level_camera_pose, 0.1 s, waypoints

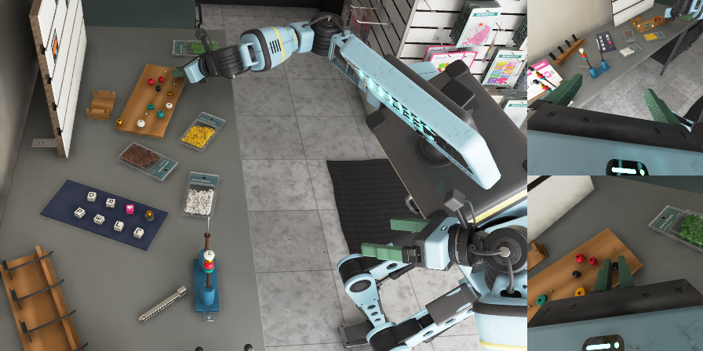R -136 997 1335, -68 58 46, 57 1 82, 13. L 293 761 601, -76 50 43, 61 30 74, 110. Base. Camera 1832, 8 72 69, 99 -11 0
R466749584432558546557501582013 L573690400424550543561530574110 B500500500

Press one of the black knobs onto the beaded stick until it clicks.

R467745578432558546556501583000
